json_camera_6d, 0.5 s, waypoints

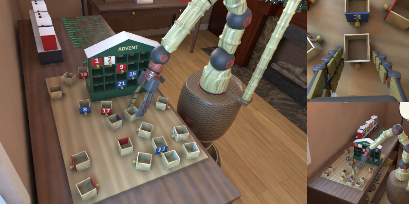R -82 31 1057, -41 84 36, -64 -55 54, 59. Camera 778, 11 -75 -65
{"arm": {"position": [-0.082, 0.031, 1.057], "rotation": [-0.651, 0.011, -0.759, -0.639, -0.548, 0.540], "gripper": 0.059}}

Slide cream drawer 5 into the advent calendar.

{"arm": {"position": [-0.082, 0.037, 1.063], "rotation": [-0.651, 0.009, -0.759, -0.638, -0.548, 0.541], "gripper": 0.046}}
